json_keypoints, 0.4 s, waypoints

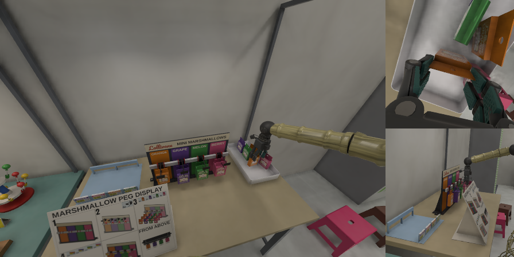R 781 -451 110, 0 0 -100, 37 -93 0, 69. Base. Camera 140 -2 760, 84 0 -55, 0 -100 0
{"arm": {"points": [780.5, -450.8, 230.0, 764.3, -409.1, 110.0, 797.3, -491.9, 110.0]}, "base": [0.0, 0.0, 0.000]}

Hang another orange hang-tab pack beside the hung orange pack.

{"arm": {"points": [775.8, -447.3, 293.6, 760.2, -406.6, 173.6, 792.5, -487.6, 173.7]}, "base": [0.1, 0.0, 0.000]}
